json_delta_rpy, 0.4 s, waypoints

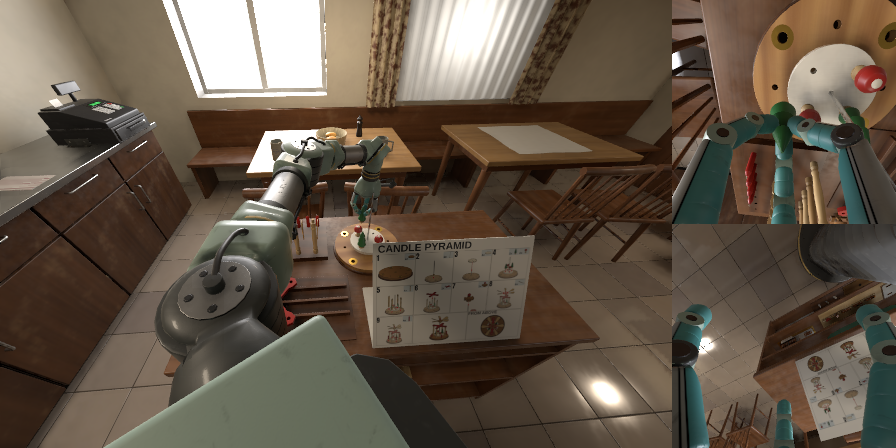R 402 -204 391, 0 0 -100, 0 100 0, 142, tips 0 -82 147, 71 41 147, -71 41 147. L 532 571 143, -3 8 -100, 10 -99 -8, 11, tips 0 13 146, 13 -7 146, -12 -7 146. Base. Head 56 41. Camera 73 72 671, 42 62 -66, 83 -56 0

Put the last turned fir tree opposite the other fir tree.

{"right": {"position": {"x": 0.1, "y": -0.5, "z": -0.1}}, "left": {"position": {"x": 22.5, "y": -54.6, "z": -19.5}, "rotation": {"roll": -0.1, "pitch": 0.0, "yaw": -1.7}, "grip": 0.00, "thumb": {"thumb_x": 0.0, "thumb_y": -8.6, "thumb_z": -4.2}, "index": {"index_x": -11.0, "index_y": 7.0, "index_z": -6.0}, "middle": {"middle_x": 12.4, "middle_y": 6.3, "middle_z": -6.9}}, "head": {"pan": -0.1, "tilt": 0.0}}
